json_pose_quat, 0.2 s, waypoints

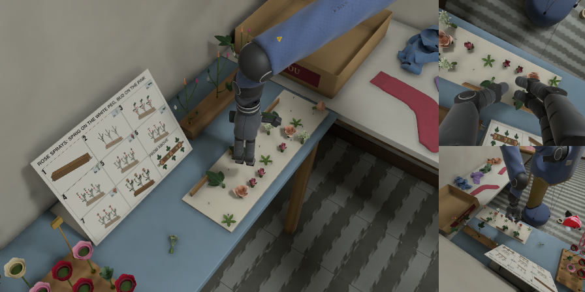R 375 -788 131, -2 6 -100, 58 81 3, 11, tips 0 -17 176, 15 16 177, -15 16 177. Base. Camera 730 -60 1183, -22 -58 -78, -94 35 0
{"arm": {"position": [0.375, -0.788, 0.131], "rotation": [0.018, -0.304, -0.952, -0.023], "gripper": 0.011, "thumb": [0.000, -0.017, 0.176], "index": [0.015, 0.016, 0.177], "middle": [-0.015, 0.016, 0.177]}, "base": [0.000, 0.000, 0.000]}

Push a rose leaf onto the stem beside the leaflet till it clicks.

{"arm": {"position": [0.355, -0.815, 0.099], "rotation": [0.023, -0.301, -0.953, -0.026], "gripper": 0.009, "middle": [-0.015, 0.015, 0.177]}}
